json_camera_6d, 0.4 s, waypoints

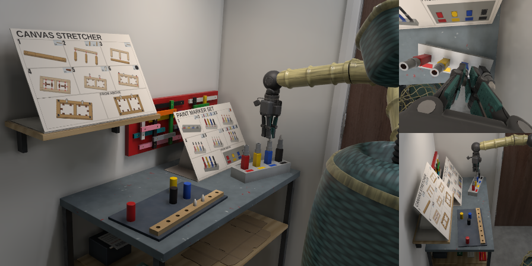R 302 2 1605, -5 97 25, 85 -9 52, 11. Base. Camera 1368, 5 -97 -25
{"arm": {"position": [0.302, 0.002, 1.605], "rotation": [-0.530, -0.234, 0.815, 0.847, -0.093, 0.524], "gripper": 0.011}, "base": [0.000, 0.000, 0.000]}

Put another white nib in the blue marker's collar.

{"arm": {"position": [0.302, 0.003, 1.605], "rotation": [-0.530, -0.235, 0.815, 0.847, -0.093, 0.524], "gripper": 0.000}, "base": [0.000, 0.000, 0.000]}
